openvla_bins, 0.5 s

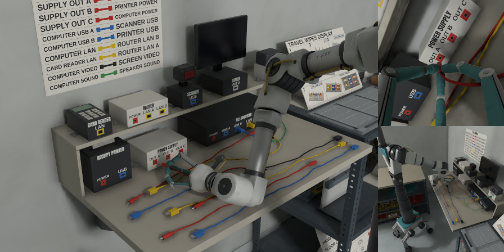R -60 131 1445, -62 -13 78, 14 95 27, 3, tips 0 -9 199, 6 3 199, -6 3 199. Base. Camera 1621, -1 -91 -42

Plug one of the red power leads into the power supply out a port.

127 130 131 128 128 128 0 128 128 128 128 128 128 128 128 128 128 128 128
